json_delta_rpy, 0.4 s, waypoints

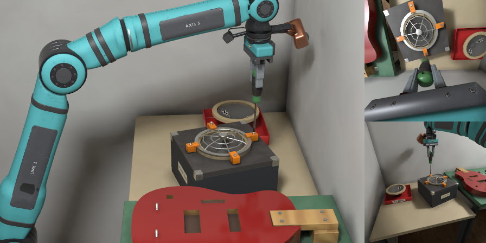R 741 -299 1097, 0 0 -100, 38 93 0, 31. Base. Camera -357 -1456 1814, 52 72 -47, 81 -59 -2

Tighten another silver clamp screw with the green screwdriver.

{"arm": {"position": {"x": -1.7, "y": 1.5, "z": -2.6}, "rotation": {"roll": 0.1, "pitch": 0.1, "yaw": -62.6}, "grip": 0.20}, "base": {"forward": 0.1, "left": 0.1, "turn_left": 0.0}}
